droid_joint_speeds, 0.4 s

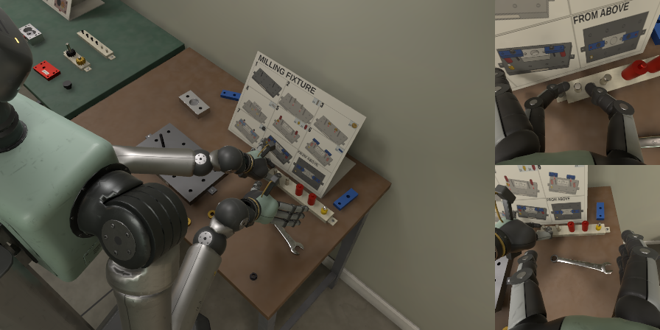R joints -31 11 -5 136 19 -56 93, 450 -294 169, 75 -14 -65, -18 -98 0, 126, tips 0 -75 145, 23 74 147, 0 74 147, -23 74 147. L joints 28 -9 -58 61 8 -46 112, 610 -197 47, 62 -31 -72, -53 -84 -9, 23, tips 0 21 145, 23 -102 129, 0 -20 147, -23 -103 129. Torso joints 935. Base. Camera -111 -540 1158, 50 31 -81, 52 -85 0

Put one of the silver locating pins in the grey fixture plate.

[0.00, 0.00, 0.00, 0.00, 0.00, 0.00, 0.00, 0.00, 0.000, 0.000, 0.000, 0.000, 0.000, 0.000, 0.000, 0.000, 0.000, 0.000, 0.000, 0.000, 0.00, 0.00, 0.00, -0.02, 0.00, 0.02, 0.00, 0.83, 0.000, -0.008, 0.001, 0.000, 0.000, 0.000, 0.000, 0.007, 0.000, 0.000, 0.000, 0.000, 0.000, 0.000, 0.000, 0.000]
